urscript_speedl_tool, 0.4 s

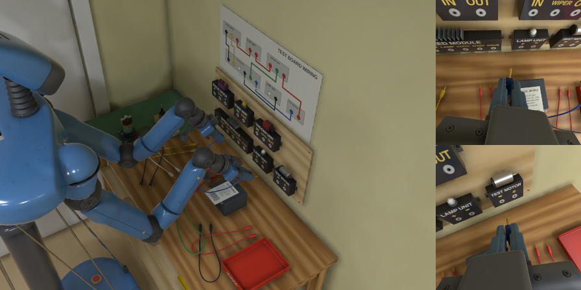R 117 1212 1146, 73 64 24, 31 0 -95, 10. L 13 1171 1307, 56 81 18, 31 0 -95, 10. Base. Camera 1437, 0 68 73, 100 0 0

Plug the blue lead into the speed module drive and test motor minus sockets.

speedl(in_tool([-0.008, 0.001, 0.013, 0.03, 0.01, -0.03]), a=5) # right
rq_move(255) # right
speedl(in_tool([-0.007, -0.003, 0.014, 0.02, -0.01, -0.03]), a=5) # left
rq_move(255) # left
set_base([0.000, 0.001, 0.002])
